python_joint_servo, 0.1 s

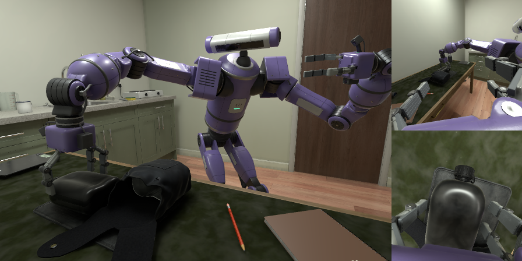R joints -53 118 54 52 -60 73 106, 493 -709 66, -6 -7 -100, -74 67 0, 128. L joints 72 48 5 104 -48 83 -31, 518 59 354, -26 -96 -7, -95 25 17, 128. Torso joints 296. Camera 1130 -546 329, -94 28 -22, 29 96 -3
right.servo_j([-0.927, 2.057, 0.949, 0.914, -1.039, 1.268, 1.856])
right.gripper.move(0.128)
left.servo_j([1.256, 0.845, 0.089, 1.813, -0.839, 1.446, -0.549])
left.gripper.move(0.128)
torso.move(0.296)

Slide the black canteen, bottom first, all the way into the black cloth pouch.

right.servo_j([-0.959, 2.074, 0.928, 0.906, -0.998, 1.229, 1.841])
